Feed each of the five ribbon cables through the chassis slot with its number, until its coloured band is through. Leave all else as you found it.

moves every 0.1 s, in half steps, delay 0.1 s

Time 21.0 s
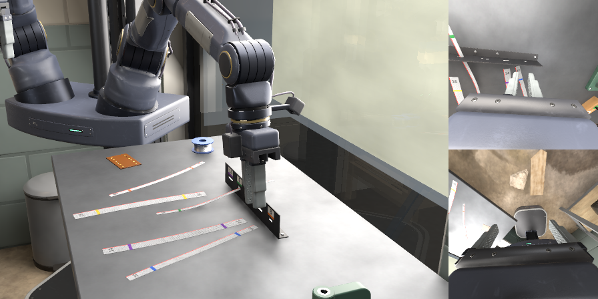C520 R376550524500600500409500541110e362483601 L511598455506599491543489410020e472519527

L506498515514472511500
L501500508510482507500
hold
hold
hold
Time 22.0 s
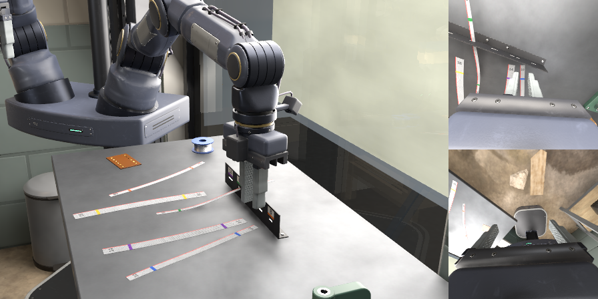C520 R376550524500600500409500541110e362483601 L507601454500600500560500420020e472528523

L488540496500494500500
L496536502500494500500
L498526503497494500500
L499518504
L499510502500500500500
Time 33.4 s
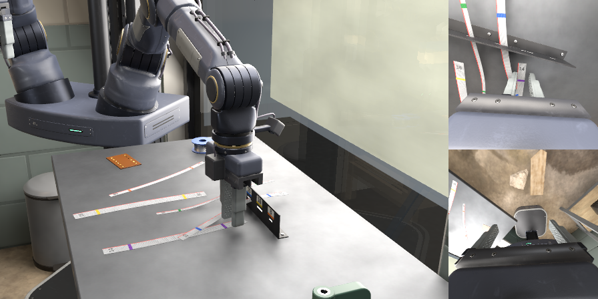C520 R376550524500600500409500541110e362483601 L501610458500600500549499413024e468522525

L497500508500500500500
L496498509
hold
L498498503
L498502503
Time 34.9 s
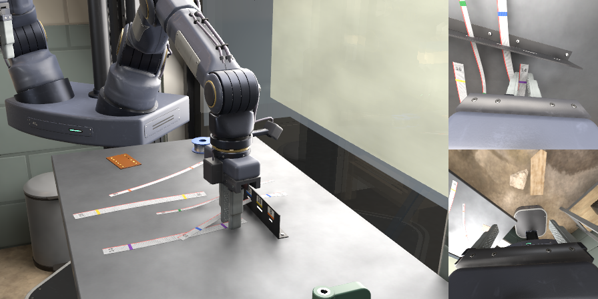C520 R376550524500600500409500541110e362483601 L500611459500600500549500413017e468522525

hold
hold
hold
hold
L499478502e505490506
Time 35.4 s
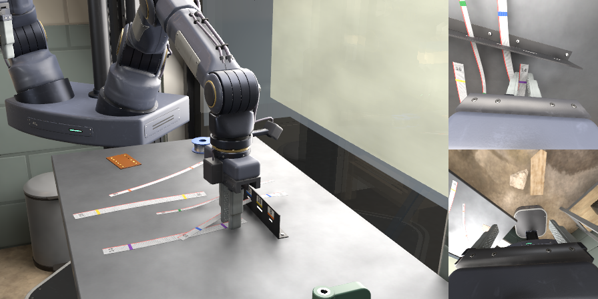C520 R376550524500600500409500541110e362483601 L500611459500600500549500413017e468522525

L499458504
L498456509
L493470520500502500500
L486484539500506500500
L480494557500508500500
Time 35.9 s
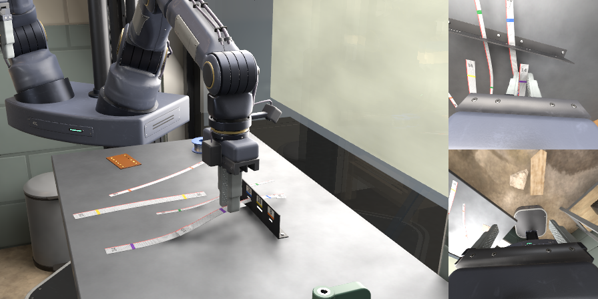C520 R376550524500600500409500541110e362483601 L499603462500600500548500412017e468516528

L475498571500508500500
L474500578500508500500
L472500581500508500500
L474500578502506501500
L478502573503506500500
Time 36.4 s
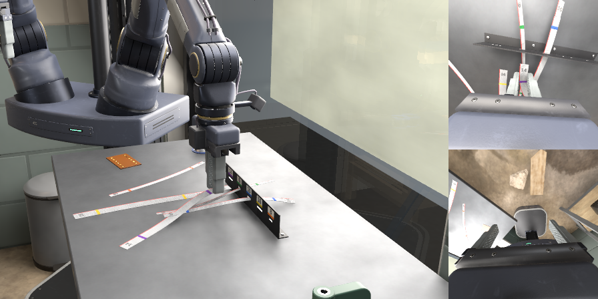C520 R376550524500600500409500541110e362483601 L492604483500600499541499409017e466498541

L484504568501508498500
L497508548500508500500
L507508528500508500500
L510506513
L508500509
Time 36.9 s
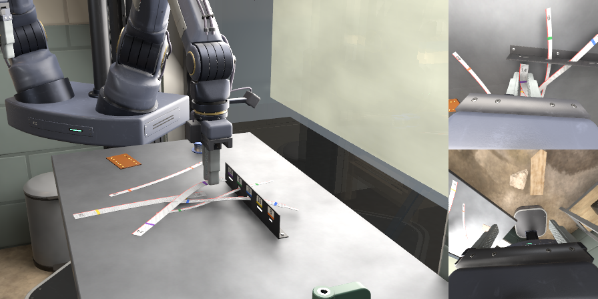C520 R376550524500600500409500541110e362483601 L491606494501600500535500406017e467494547

L505498506
L502498504
hold
hold
hold
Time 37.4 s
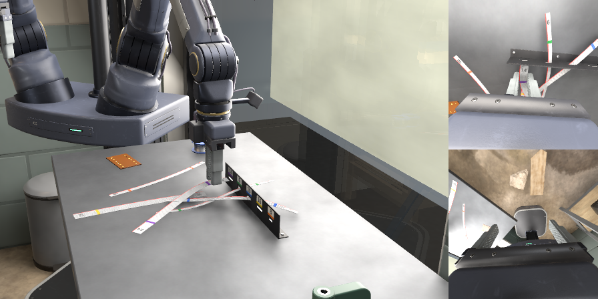C520 R376550524500600500409500541110e362483601 L492606495501600500535500406017e467494547

hold
L502498504
L508496506
L511496506
L511498506
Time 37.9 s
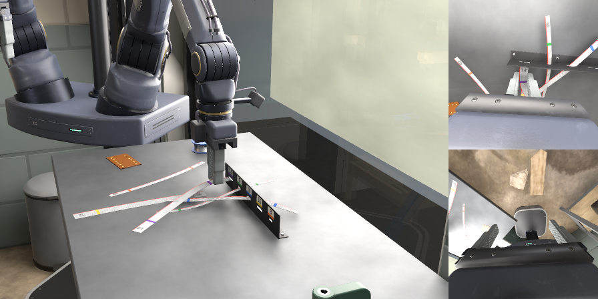C520 R376550524500600500409500541110e362483601 L494606495501600500535500406017e468494547

L510498507
L512498507
L514498508
L512498507500500500515
hold
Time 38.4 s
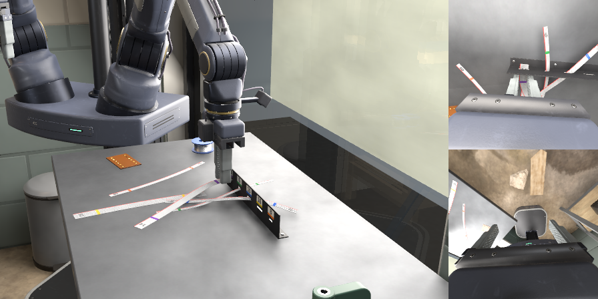C520 R376550524500600500409500541110e362483601 L497606497500600500535500406017e469494547

hold
hold
hold
hold
L498496503
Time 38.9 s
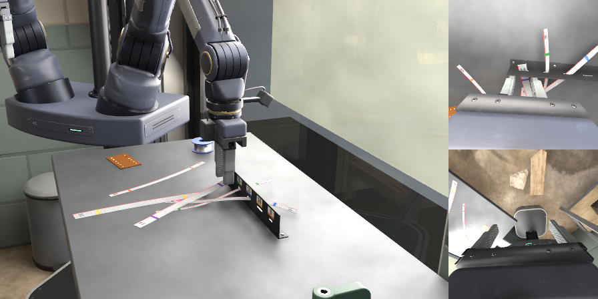C520 R376550524500600500409500541110e362483601 L497606497500600500535500406032e469494547

L496482502
L496466502
L499456502
L504458505
L522472514
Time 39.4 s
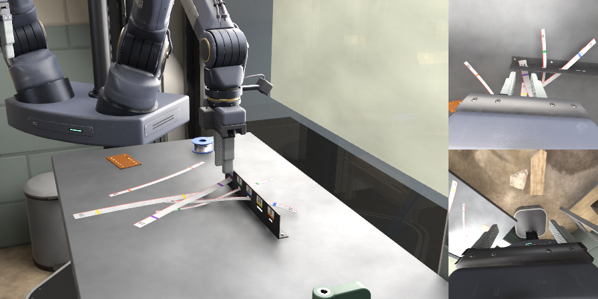C520 R376550524500600500409500541110e362483601 L497599497501600500535500406032e468491551

L536490522
L531514518
L516534509
L502544504
L498544503
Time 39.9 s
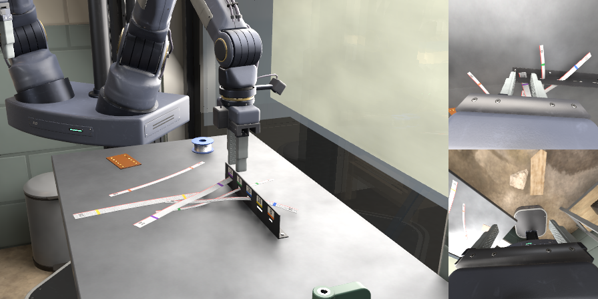C520 R376550524500600500409500541110e362483601 L503603500500600500535500406032e471493550

L498526503
L499506502
hold
hold
L499498502500500500479
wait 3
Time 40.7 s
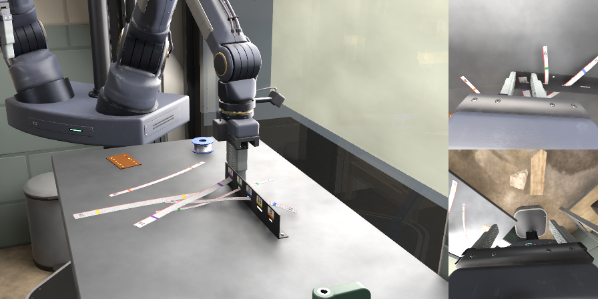C520 R376550524500600500409500541110e362483601 L503607500500600500535500406032e471495548

hold
hold
L499498504
L508496506
L518494509
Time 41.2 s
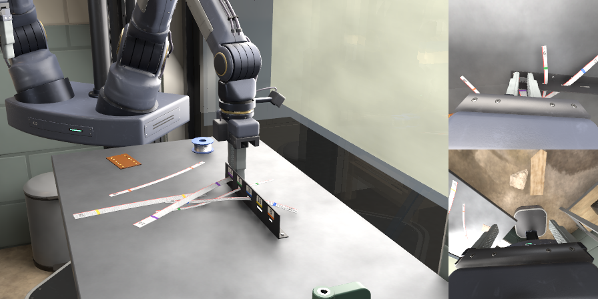C520 R376550524500600500409500541110e362483601 L503607499500600500535500406017e471495548

L532494511
L544496515
L548500519
L550500520
L540498517
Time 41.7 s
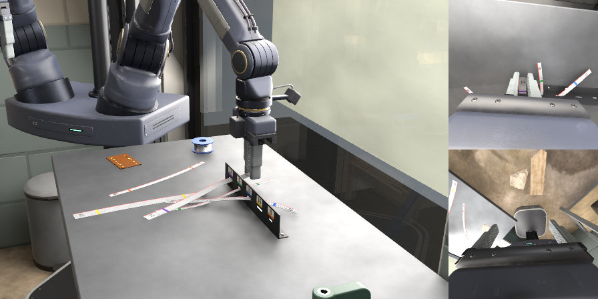C520 R376550524500600500409500541110e362483601 L514606503500600500535500406017e476496549

L526498512
L512498507
hold
L500498503
hold
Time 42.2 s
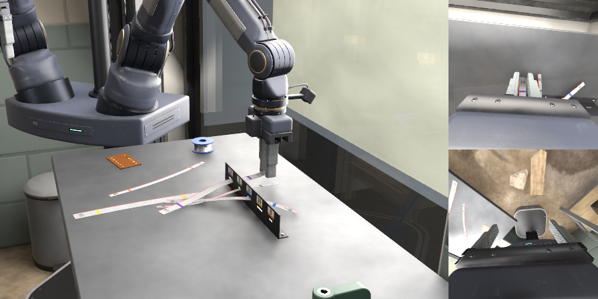C520 R376550524500600500409500541110e362483601 L519606505500600500535500406017e478497549

hold
hold
hold
hold
hold
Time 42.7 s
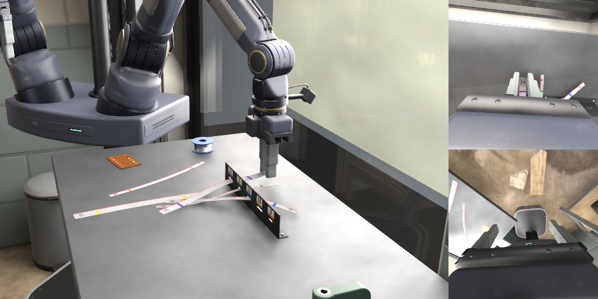C520 R376550524500600500409500541110e362483601 L519607505500600500535500406017e478497549

hold
L499498502500500500515
hold
hold
hold
hold
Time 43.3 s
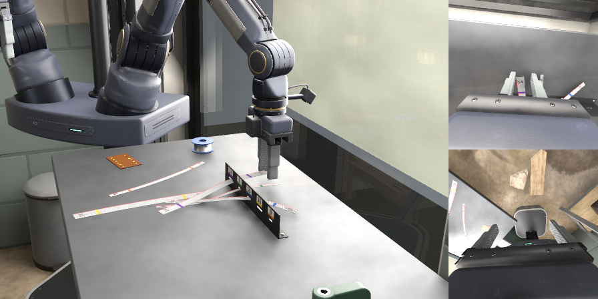C520 R376550524500600500409500541110e362483601 L519607505500600500535500406032e478497548

hold
L500490503
L499478502
L494462501
L487448498
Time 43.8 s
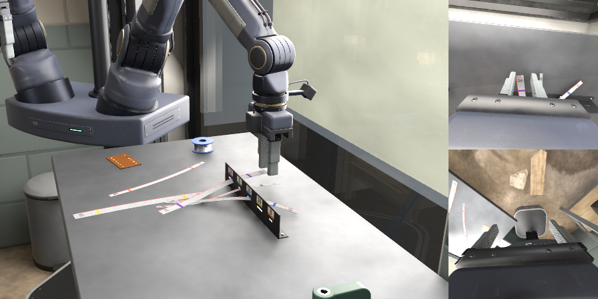C520 R376550524500600500409500541110e362483601 L519604505500600500535500406032e477496549

L468450489499500502495
L441476476500502500500
L421494466500502500500
L417504463
L420506467
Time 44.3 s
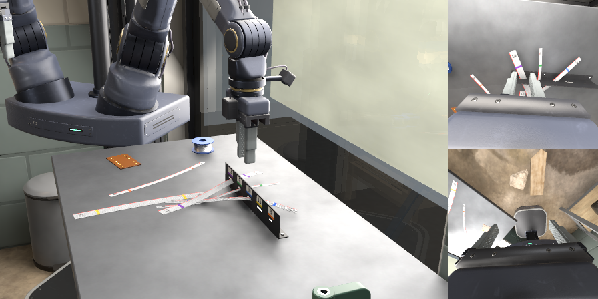C520 R376550524500600500409500541110e362483601 L505596498500600500534500406027e472492552

L429504472
L442502477
L458500483500502500500
L476500492
L491500498
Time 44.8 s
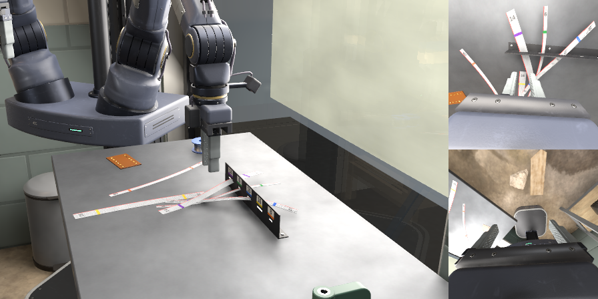C520 R376550524500600500409500541110e362483601 L490598491500600500534500406027e466491549

L497498500
hold
hold
L488508499
L475520494e500510490
L464534491e497516480
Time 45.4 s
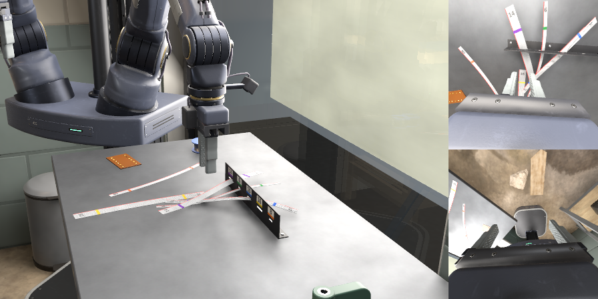C520 R376550524500600500409500541110e362483601 L489599491500600500534500406027e465492548

L464542491499498502500e490518473
L473540492
L487534498
L494524501
L499512502
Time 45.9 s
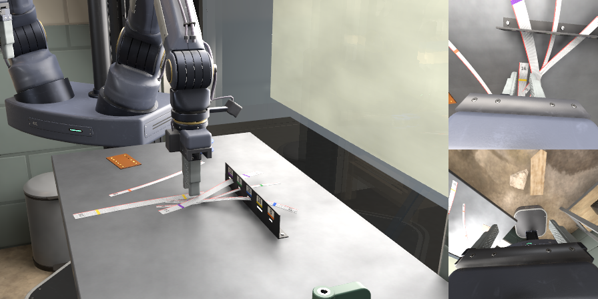C520 R376550524500600500409500541110e362483601 L481610488500600500534500406027e463497542

L499504502
L500500503498500499487
hold
hold
hold
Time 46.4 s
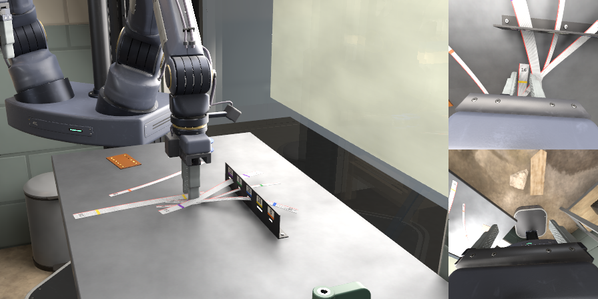C520 R376550524500600500409500541110e362483601 L481611488500600499534500406027e463497542

hold
L500500500500500500500
hold
L499500502500500500494
hold
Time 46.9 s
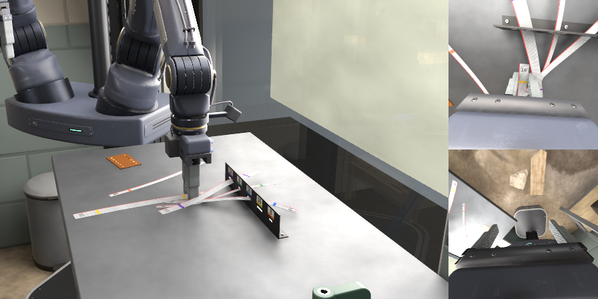C520 R376550524500600500409500541110e362483601 L481611488500600500535500406019e463497541

hold
L499478502
L500458500
L502458497
L508470489
L518484469
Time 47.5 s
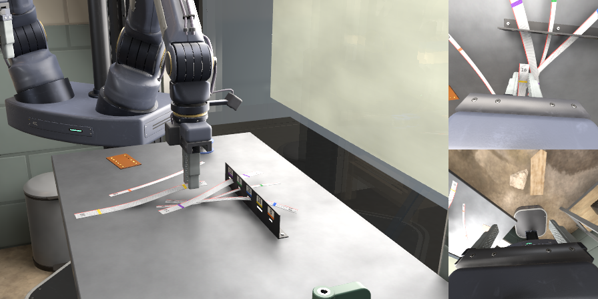C520 R376550524500600500409500541110e362483601 L482604486500600500535500406020e463495544

L527496450
L534500438
L537500433
L539502431
L540502433
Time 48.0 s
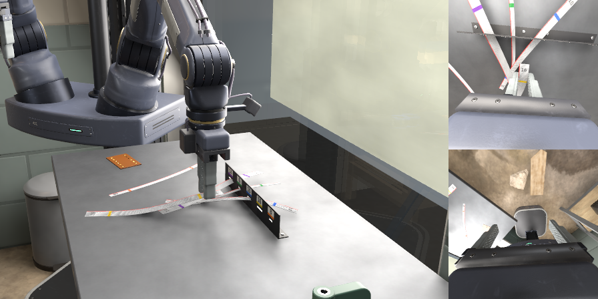C520 R376550524500600500409500541110e362483601 L490603471500600501535501406020e465504536

L545504446498498499500
L551506465
L544508488
L530506503
L517500508
